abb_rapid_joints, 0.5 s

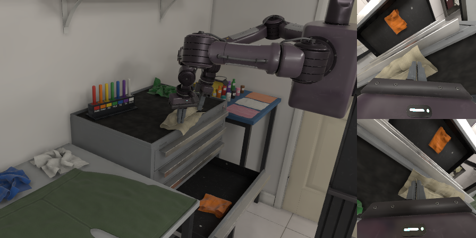R joints 96 25 -114 83 -60 4 107, 569 -102 1007, 14 10 -99, -67 74 -2, 2. L joints 92 27 -106 85 -65 -1 114, 553 90 1008, 13 -10 -99, 57 82 -1, 3. Torso joints 863. Base. Camera -101 1172 1545, 48 -79 -39, -84 -54 7
T_ROB_R: MoveAbsJ [95.9,25.2,-113.8,82.9,-60.2,3.9,106.5], vmax, fine, tool0;
T_ROB_R: g_MoveTo 2.5;
T_ROB_L: MoveAbsJ [91.5,26.5,-106.3,85.1,-65.4,-1.2,114.1], vmax, fine, tool0;
T_ROB_L: g_MoveTo 2.7;
Set_torso [863.2];
Set_base [0.0,0.0,0.0];

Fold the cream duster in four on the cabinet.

T_ROB_R: MoveAbsJ [94.8,25.8,-114.0,83.7,-59.4,2.6,106.5], vmax, fine, tool0;
T_ROB_R: g_MoveTo 0.0;
T_ROB_L: MoveAbsJ [90.2,27.2,-106.6,86.9,-64.6,-3.0,115.2], vmax, fine, tool0;
T_ROB_L: g_MoveTo 3.2;
Set_base [-0.1,0.1,0.0];
